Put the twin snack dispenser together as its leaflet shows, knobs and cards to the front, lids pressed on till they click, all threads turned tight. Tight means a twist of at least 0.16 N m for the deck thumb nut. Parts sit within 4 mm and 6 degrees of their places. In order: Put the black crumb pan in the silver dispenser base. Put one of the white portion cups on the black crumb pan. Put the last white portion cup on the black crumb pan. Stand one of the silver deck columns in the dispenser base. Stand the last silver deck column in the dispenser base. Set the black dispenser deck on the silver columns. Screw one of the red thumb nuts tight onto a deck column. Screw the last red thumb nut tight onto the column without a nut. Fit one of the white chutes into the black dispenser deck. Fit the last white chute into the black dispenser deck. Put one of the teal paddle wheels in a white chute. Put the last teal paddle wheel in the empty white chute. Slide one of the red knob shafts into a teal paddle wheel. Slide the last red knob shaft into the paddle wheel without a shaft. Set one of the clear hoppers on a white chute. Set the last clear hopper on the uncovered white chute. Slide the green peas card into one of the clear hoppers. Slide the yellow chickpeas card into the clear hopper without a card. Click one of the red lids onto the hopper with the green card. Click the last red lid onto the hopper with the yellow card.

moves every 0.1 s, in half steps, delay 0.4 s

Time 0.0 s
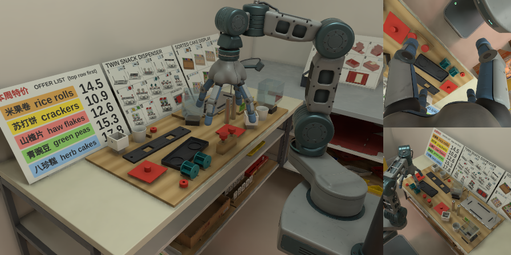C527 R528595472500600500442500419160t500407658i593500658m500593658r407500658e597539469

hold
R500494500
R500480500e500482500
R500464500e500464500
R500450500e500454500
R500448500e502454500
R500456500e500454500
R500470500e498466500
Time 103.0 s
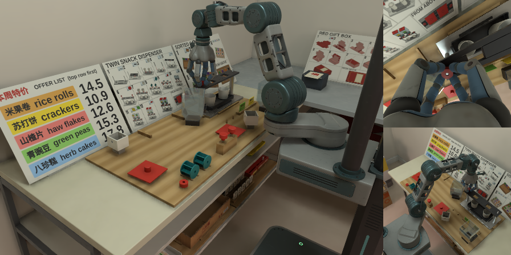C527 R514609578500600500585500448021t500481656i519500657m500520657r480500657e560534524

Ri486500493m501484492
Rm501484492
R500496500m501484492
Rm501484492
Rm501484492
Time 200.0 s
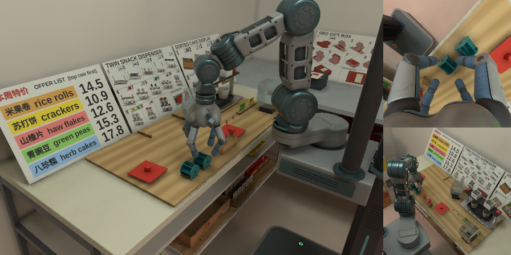C527 R513628472500600500420500560063t500459658i541500658m500541657r459500657e575527481

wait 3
R500514502
R499528504
R501532504
R502524502
R502514500
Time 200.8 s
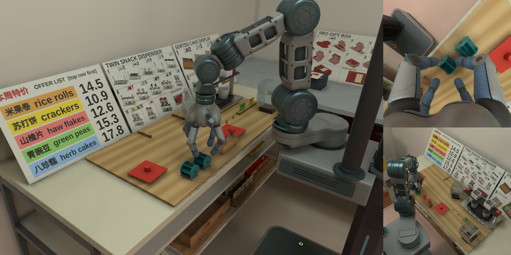C527 R513629472500600500420500560059t500461658i539500657m500539657r461500658e574527481

hold
hold
hold
Rt500513500m500493501
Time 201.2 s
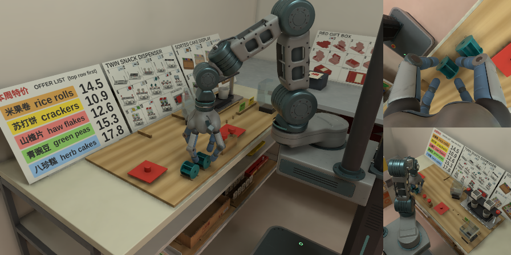C527 R513635473500600500420500560059t500461658i539500657m500539657r461500658e571527481

hold
Rm500493501
Rm500492500
Rm500493499
Rm500492498
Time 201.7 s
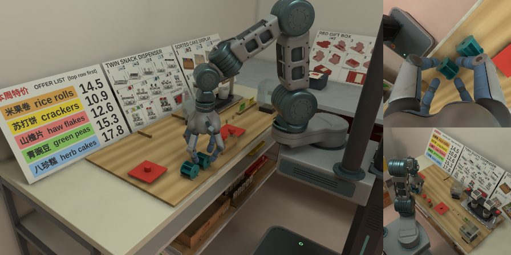C527 R513635473500600500420500560045t500470658i539500657m500535658r461500658e571527481

Rt500502499m500490497
Rt500503498m500487496
Rt500505497m500487495
Rt500507497m500487495
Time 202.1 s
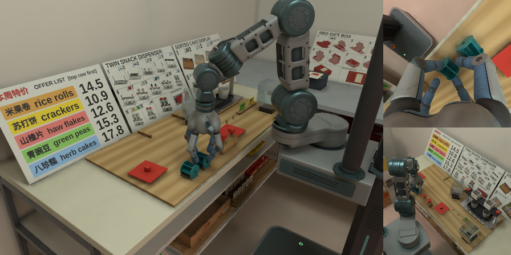C527 R513635473500600500420500560038t500473658i539500657m500530659r461500658e571527481

Rt500510496
hold
R500496500
R500478502
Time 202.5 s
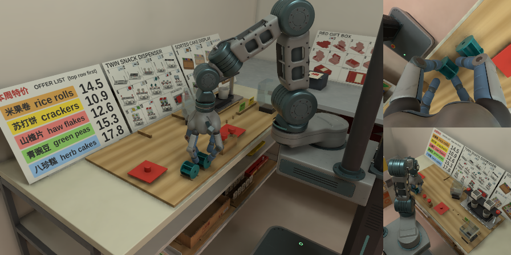C527 R513635473500600500420500560036t500471658i539500657m500526658r461500658e571527481

R500456508
R502434527
R504420546502500502500
R509418572
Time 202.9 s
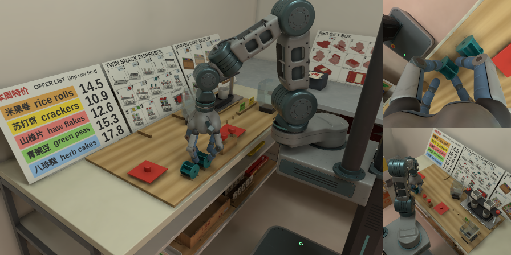C527 R513633473500600500420500560036t500472657i539500657m500527658r461500658e572527481

R511422592502500500500e542498522
R512434607502500500500
R512444613
R513450618504500501500
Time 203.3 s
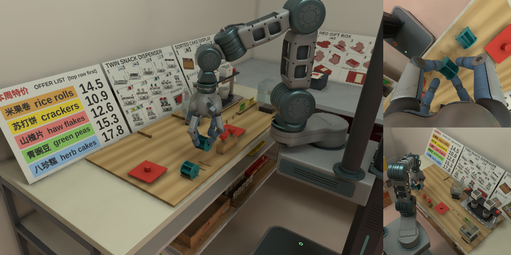C527 R514617482498600500420498560036t500472657i539500657m500527658r461500658e582526485

R512454621
R512460621503500503500
R512466623
R514468622504502501500
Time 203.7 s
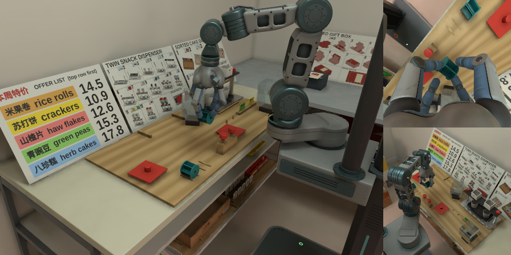C527 R517604505497600501420497559036t500472657i539500657m500527658r461500658e588526491

R512470621504502501500
R514472622503500503500
R514472626
R514474626502500502500
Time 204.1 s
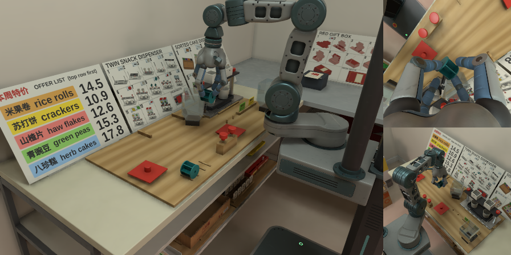C527 R519596531495600503420494560036t500472657i539500657m500527658r461500658e587526498

R512476623503502503500
R514478622
R513482619503500503500
R513490611
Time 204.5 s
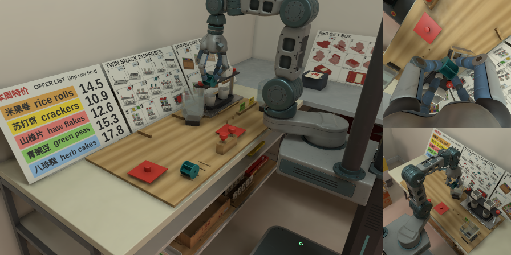C527 R522590558494600504420493559036t500472657i539500657m500527658r461500658e583526510

R510496596
R507506569
R505516542
R502512519
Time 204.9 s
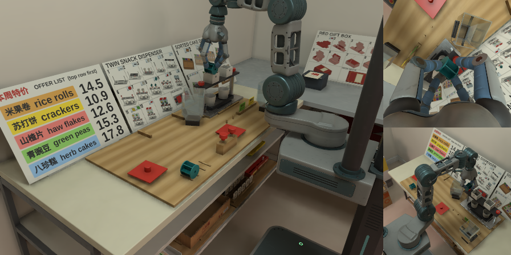C527 R525587583493600506420491559036t500472657i539500657m500527658r461500658e578527526

hold
hold
hold
hold
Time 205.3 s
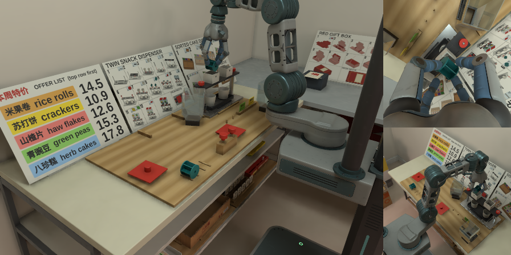C527 R526589594492600506420491559036t500472657i539500657m500527658r461500658e576528534

R500500500
hold
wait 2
R500502498502500502500
R503506497505500507500
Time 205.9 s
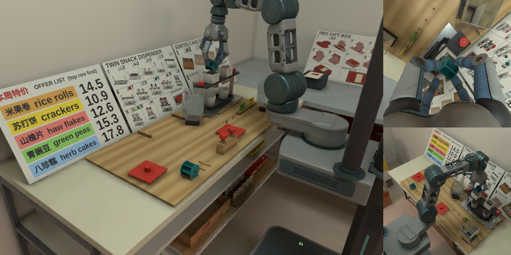C527 R526589594492600506420490559036t500472657i539500657m500527658r461500658e576528534

R503508497505502507500
R502506498
R500506500
R500506500
hold
R502502498
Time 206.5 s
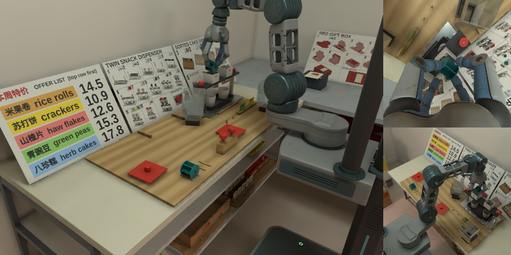C527 R526590593489599509421486560036t500472657i539500657m500527658r461500658e578527531

R502502498
R502502498
R502504498
R500504500498500498500
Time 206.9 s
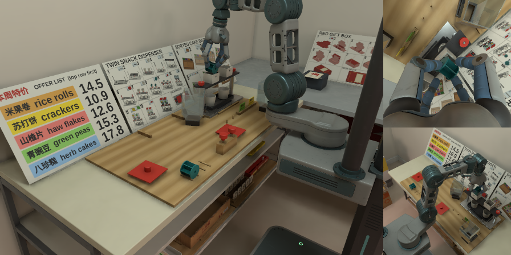C527 R526591593489599509421486560036t500472657i539500657m500527658r461500658e578527531

R498506502
R496508501497500495500
R496510501495498495500
R495510503495498495500
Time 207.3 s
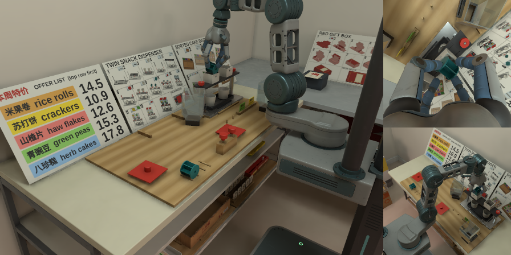C527 R527592593489599509421486560036t500472657i539500657m500527658r461500658e578527531

R497510505497500495500
R498512502497500495500
R498512502497500495500
R498512502497500495500
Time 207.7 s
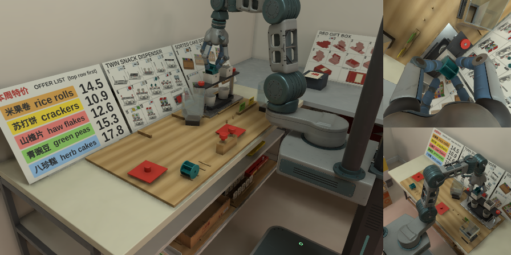C527 R526594593492600506420490560036t500472657i539500657m500527658r461500658e576528534

R500510502
R500510500
R500510500
R500510500
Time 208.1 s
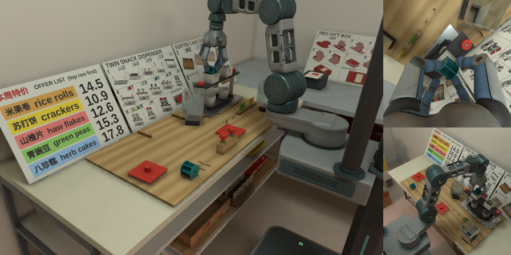C527 R526596594496600503420495560036t500472657i539500657m500527658r461500658e573529536

R500510500
R500506500
R500504500
Rt500503501m500499499
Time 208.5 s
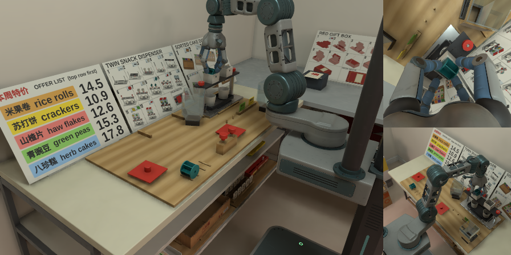C527 R525598594496600503420495560036t500472657i539500657m500527658r461500658e573529536

Rt500504501m500498498
R500500500t500505501
Rt500506500m500493497
R498502502500500500500t500505499m500490496
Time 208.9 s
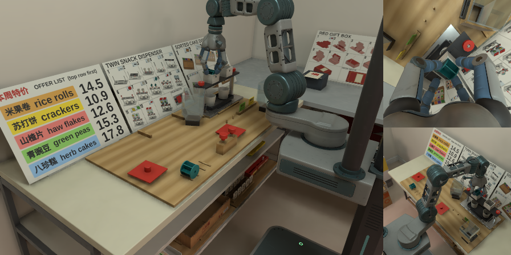C527 R526599594497600503420496560036t500472657i539500657m500527658r461500658e573529536

Rt500504497m500486495
hold
hold
R500502500t500487500m500508500
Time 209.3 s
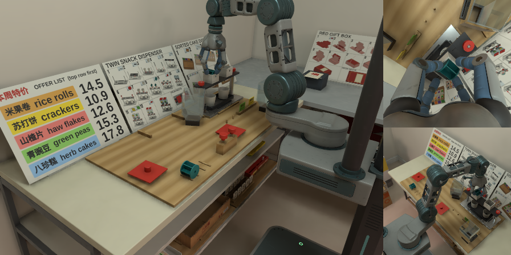C527 R526599594497600503420496560037t500475659i539500657m500530658r461500658e573530536

Rt500488500m500507500
Rt500488499m500507500
Rt500495500m500505500
Rt500502500m500501500
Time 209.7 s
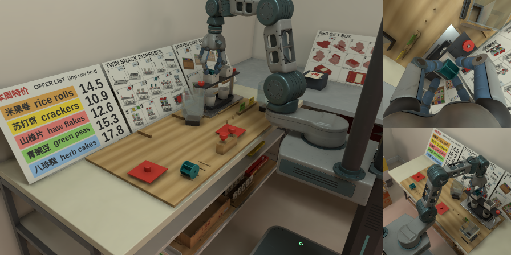C527 R525599594497600502420496560037t500473658i539500657m500528658r461500658e573530536

Rt500504500
Rt500505500m500499500
hold
hold
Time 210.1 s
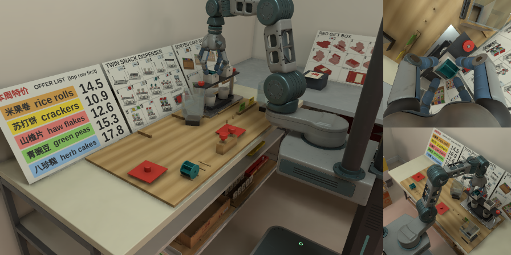C527 R525599594497600503420496560057t500460657i539500657m500536658r461500658e573530536

hold
R500480492
R497460477
R490464443
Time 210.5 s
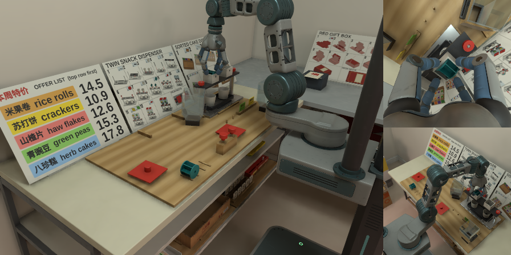C527 R525599594497600503420496560051t500465658i539500657m500535658r461500658e573530536

R485484409
R480502383498500498500
R479514373
R477524370
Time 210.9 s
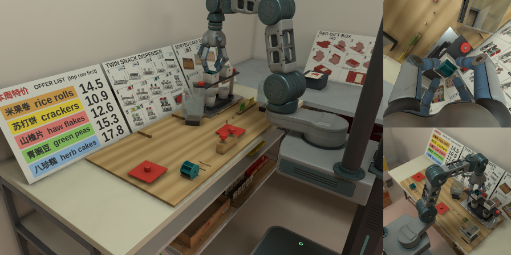C527 R525594588496600503420496560051t500465658i539500657m500535658r461500658e574528532

R477528370
R479530371498500498500
R479530373
R479530373
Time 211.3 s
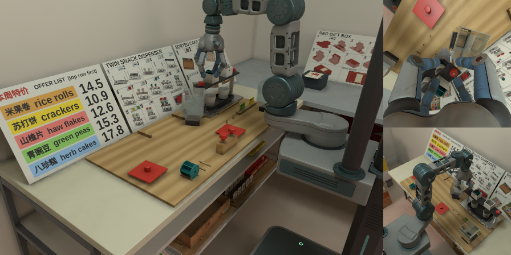C527 R520596562497600503420496560051t500465658i539500657m500535658r461500658e578526515

R479530373496500499500
R479528373
R477530372
R479530371498500500500
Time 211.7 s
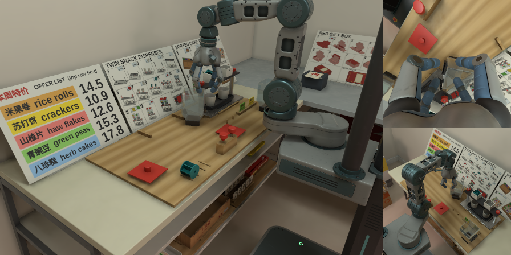C527 R515603534498600502420497560051t500465658i539500657m500535658r461500658e581526503

R479530373
R479530373498500500500
R479532373
R479536373498500500500
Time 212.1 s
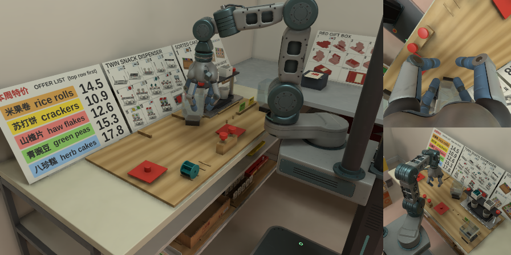C527 R511609507499600501420498561051t500465658i539500657m500535658r461500658e580526494

R480538377
R481542391
R483544408
R489542438
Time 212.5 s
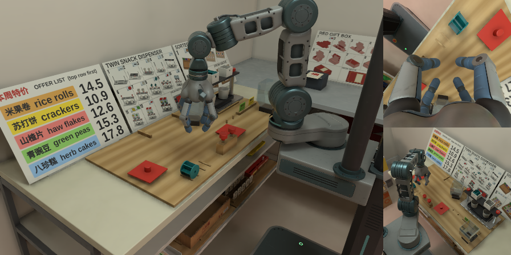C527 R506616480500600501421499561051t500465658i539500657m500535658r461500658e574526485

R493536466
R497522487
hold
hold
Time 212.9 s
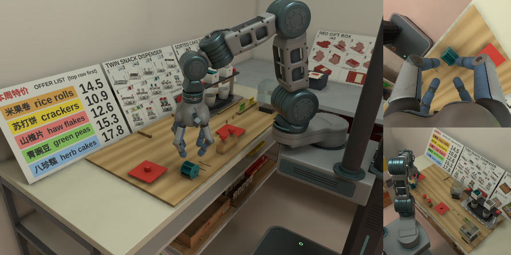C527 R503626460500600501421500561051t500465658i539500657m500535658r461500658e566529476

hold
hold
hold
hold
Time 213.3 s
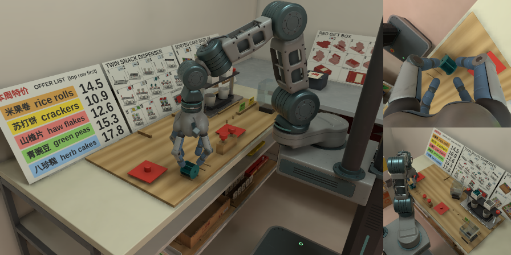C527 R503629458500600500421500561051t500465658i539500657m500535658r461500658e564529475

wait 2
R500514502500498500500
R499528504
R501532504
R502526502
R500514500
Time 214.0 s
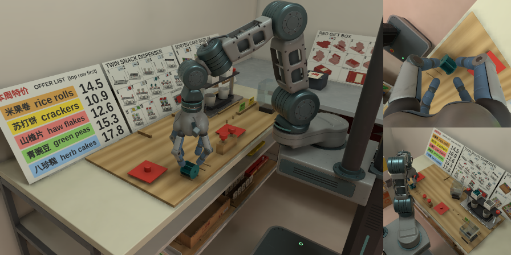C527 R503629458500600500420500561051t500465658i539500657m500535658r461500658e564529475

hold
hold
hold
Rt500509500m500492500
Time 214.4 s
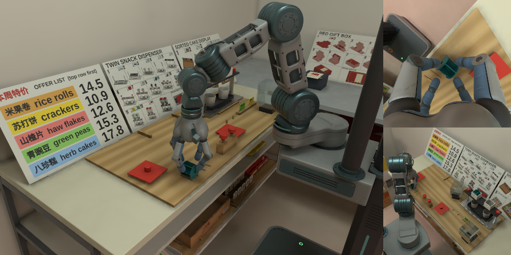C527 R503635459500600500420500560051t500465658i539500657m500535658r461500658e561530475

hold
Rt500507500m500493500
Rm500496500
Rt500504499m500494499
Rt500505498m500491498
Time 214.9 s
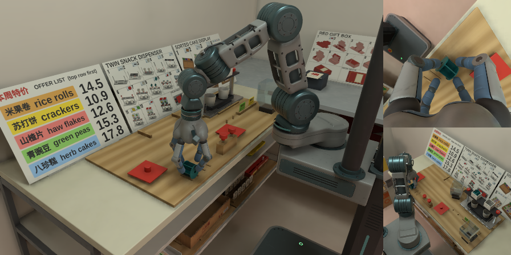C527 R503635458500600500420500560040t500471658i539500657m500530658r461500658e561530475

Rt500506497m500489497
Rt500507497m500487496
Rt500508497m500487495
Rt500509497
hold
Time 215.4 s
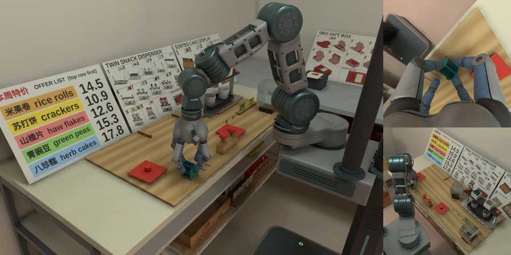C527 R503635458500600500420500560037t500473658i539500657m500528659r461500658e561530475

hold
R506480510
R511460525
R521448554e546484524
R532448581
R540450601
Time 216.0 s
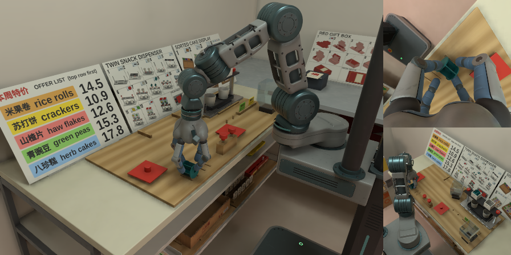C527 R503634459500600500420500560036t500473658i539500657m500528659r461500658e562530475

R545454614502500500500
R547458621
R547462621504500501500
R547464621
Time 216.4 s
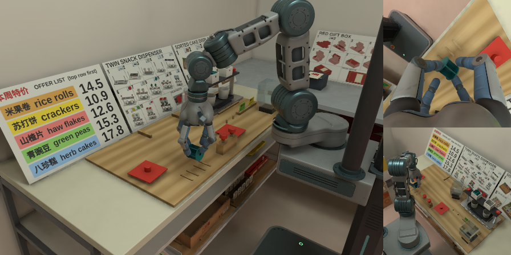C527 R509623474499600500420499560036t500473658i539500657m500528659r461500658e574526483

R549464621502500500500
R549466623502500500500
R549468623504500501500
R549468623504500501500
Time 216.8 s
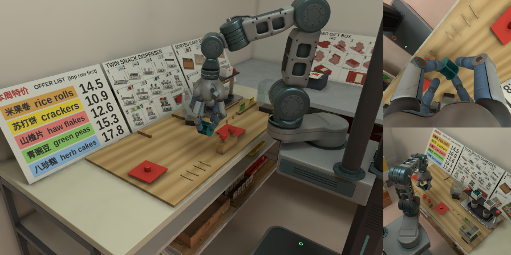C527 R519614500497600501420497560036t500473658i539500657m500528659r461500658e588526491

R547468623
R547468625502500500500
R545468624504500501500
R543470624503500503500
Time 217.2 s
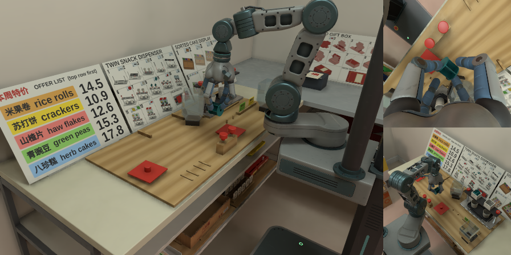C527 R529607526495600503420495560036t500473658i539500657m500528659r461500658e597528495

R541470623
R538470627502500500500
R536470627504502501500
R532470626503502503500
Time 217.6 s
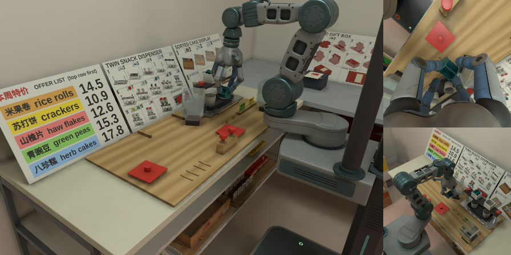C527 R539600552494600504420493559036t500473658i539500657m500528659r461500658e596528502

R526470626503500503500
R513474630
R499476629
R487482618502500502500
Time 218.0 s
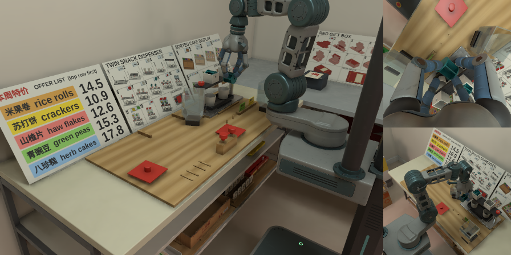C527 R546594579493600505420491560036t500473658i539500657m500528659r461500658e592526517

R480488600
R482498574
R485506550
R491506525
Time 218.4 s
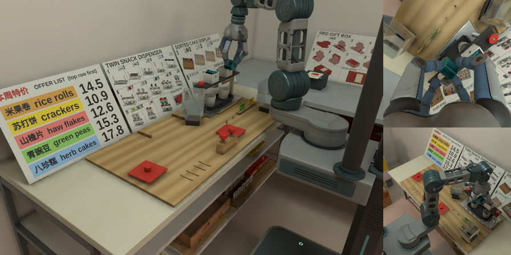C527 R547589606492600505420491559036t500473658i539500657m500528659r461500658e587527540

hold
R500498500
R500498500502500500500
hold
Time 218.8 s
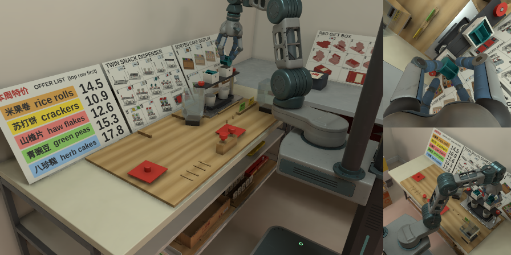C527 R544589618492600505420490559036t500473658i539500657m500528659r461500658e585531553

hold
hold
hold
hold
